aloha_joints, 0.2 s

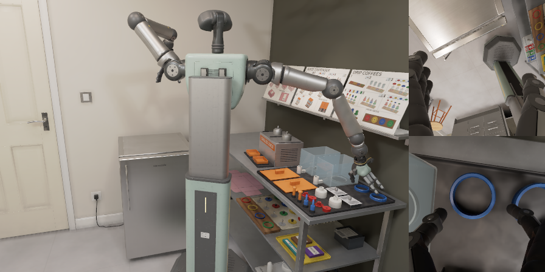R joints 11 83 -99 58 14 9 -128, 172 -811 47, 27 -25 -93, -73 -69 -2, 85, tips 0 -53 145, 23 101 130, 0 50 146, -23 99 132. L joints 1 137 9 120 -69 44 -137, 392 398 564, 0 0 -100, 0 -100 0, 126, tips 0 76 145, 23 -74 147, 0 -74 147, -23 -74 147. Torso joints 935. Base. Camera -1451 -299 728, 94 23 -27, 24 -97 1
[0.009, 2.385, 0.164, 2.101, -1.198, 0.761, -2.394, 1.00, 0.000, 0.076, 0.145, 0.023, -0.074, 0.147, 0.000, -0.074, 0.147, -0.023, -0.074, 0.147, 0.183, 1.444, -1.734, 1.019, 0.248, 0.155, -2.234, 0.68, 0.000, -0.053, 0.145, 0.023, 0.101, 0.130, 0.000, 0.050, 0.146, -0.023, 0.099, 0.132, 0.935, 0.000, 0.000, 0.000]

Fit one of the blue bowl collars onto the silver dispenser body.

[0.011, 2.385, 0.163, 2.102, -1.198, 0.760, -2.394, 1.00, 0.000, 0.076, 0.145, 0.023, -0.074, 0.147, 0.000, -0.074, 0.147, -0.023, -0.074, 0.147, 0.195, 1.425, -1.732, 0.981, 0.232, 0.171, -2.266, 0.67, 0.000, -0.053, 0.145, 0.023, 0.103, 0.129, 0.000, 0.050, 0.146, -0.023, 0.102, 0.129, 0.935, 0.000, 0.000, 0.000]
